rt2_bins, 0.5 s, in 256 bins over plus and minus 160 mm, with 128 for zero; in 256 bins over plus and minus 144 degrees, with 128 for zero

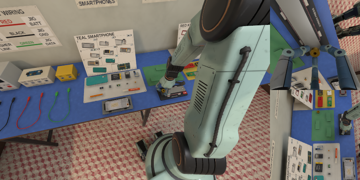R 311 -153 874, 0 0 -100, -40 92 -1, 33, tips 0 -25 147, 21 12 147, -21 12 147. Camera 37 183 1490, 49 -21 -85, -39 -92 0

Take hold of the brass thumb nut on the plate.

0 128 128 128 128 128 146 198 128 130 128 126 127 128 129 127 128
